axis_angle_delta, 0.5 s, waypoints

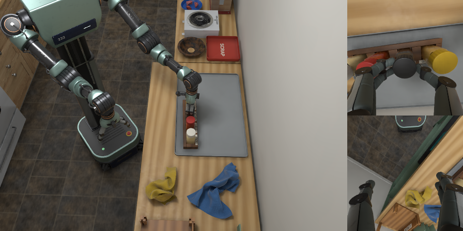R 611 -99 1136, 0 0 -100, 0 100 0, 126, tips 0 -75 146, 12 74 147, -12 74 147. L 631 345 980, 0 -1 -100, -68 73 -1, 40, tips 0 29 145, 12 -28 146, -12 -29 146. Base. Camera 1337 -267 2309, -45 32 -83, 59 81 -1

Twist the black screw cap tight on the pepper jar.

right position: -0.1 0.0 0.0; index: 0.0 0.0 0.0; middle: 0.0 0.0 0.0
left position: 0.1 0.0 -0.3; rotation: 0.01 0.00 -1.00 44.0; gripper: 2.6; thumb: 0.0 -1.7 -0.5; index: 0.0 1.4 -0.3; middle: 0.0 1.3 -0.3
base: 0.0 0.0 0.0
